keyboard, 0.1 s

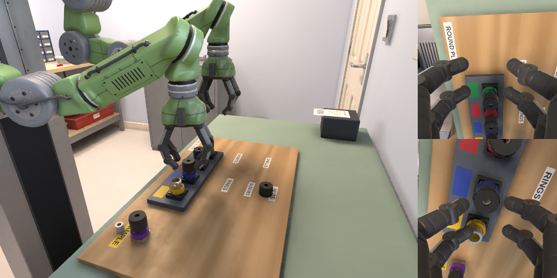R -56 284 528, 0 100 0, 100 0 -6, 37, tips 18 -27 147, 18 26 147, -18 25 146, -18 -25 146. L 23 232 757, 0 100 0, 91 0 -42, 41, tips 19 28 146, 18 -29 147, -18 -28 147, -18 28 147. Base. Camera 374, -1 40 91, 100 2 0

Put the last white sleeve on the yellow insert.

R> a2 r5 s5 q5 x1
